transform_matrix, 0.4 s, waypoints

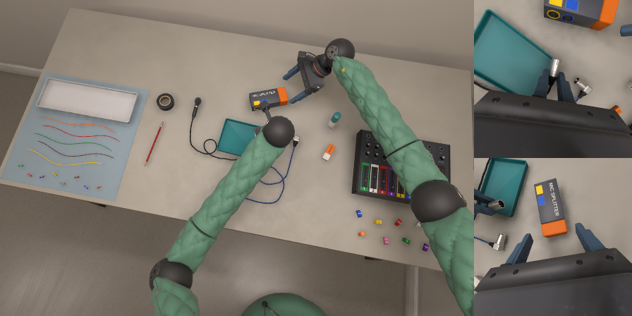R 995 45 850, -12 60 -79, 98 19 0, 84. L 834 120 832, 36 2 -93, 14 -99 3, 18. Camera 423 225 1843, 31 0 -95, 0 -100 0
right matrix: -0.146 0.982 -0.119 0.995 0.776 0.188 0.602 0.045 0.614 -0.005 -0.789 0.850; gripper: 0.084
left matrix: 0.922 0.145 0.359 0.834 0.147 -0.989 0.023 0.120 0.359 0.031 -0.933 0.832; gripper: 0.018

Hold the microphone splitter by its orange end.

right matrix: -0.138 0.985 -0.105 0.995 0.775 0.173 0.607 0.044 0.616 0.002 -0.787 0.850
left matrix: 0.913 0.198 0.356 0.838 0.199 -0.979 0.034 0.112 0.355 0.039 -0.934 0.832; gripper: 0.000
